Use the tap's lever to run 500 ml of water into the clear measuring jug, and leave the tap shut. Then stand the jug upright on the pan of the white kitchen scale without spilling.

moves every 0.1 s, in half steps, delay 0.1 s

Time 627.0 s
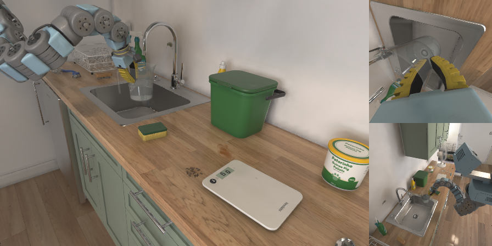C527 R449577496521591536455541421002e395538437

R498504428502532499500
R499504437502530499500
R498502452503522500500e478522479
R498500470504512499500e489526488
R501496484503506498500e490512493
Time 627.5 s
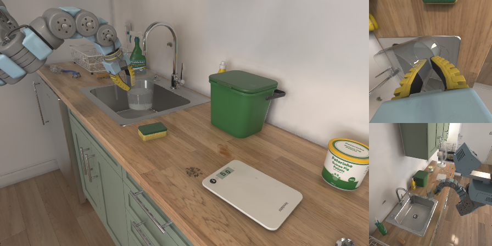C527 R448579481528591531438542434002e387540429

hold
hold
hold
hold
hold
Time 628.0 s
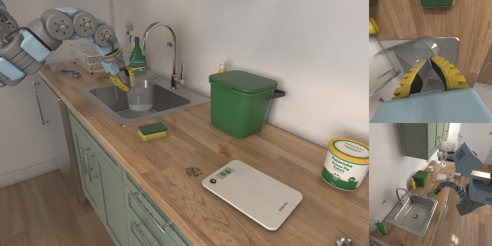C527 R448579480529591530437542435002e387540428

R503496500
hold
hold
hold
B500499500
